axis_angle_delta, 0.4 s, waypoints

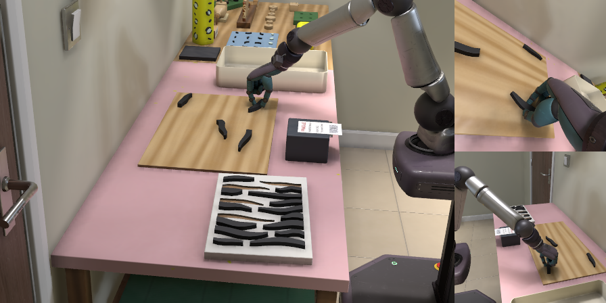R 557 -175 26, 0 1 -100, 96 -29 0, 4, tips 15 33 124, 16 60 125, 6 44 72, -10 41 64, -21 39 58. Base. Camera 428 1778 774, 10 -90 -42, -99 -12 2

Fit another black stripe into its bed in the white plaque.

position: 0.0 0.0 0.8; gripper: 0.0; thumb: 0.1 1.0 -0.2; index: 0.1 -0.9 -0.2; middle: 0.0 0.0 -0.5; ring: 0.0 0.0 -0.4; little: 0.1 0.1 -0.4
